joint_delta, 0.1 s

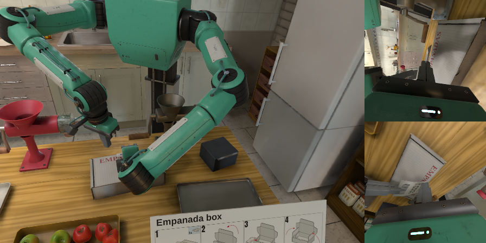R joints 93 6 -111 83 106 -72 -101, 551 61 170, -17 2 -98, -13 -99 1, 0. L joints 79 30 -109 63 -30 93 149, 559 149 151, -72 -53 -45, 36 28 -89, 0. Torso joints 765. Base. Camera 1078 472 717, -79 -22 -57, -31 95 7

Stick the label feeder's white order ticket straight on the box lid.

R500500500499500500500501 L496498500496498498496500 B500500500
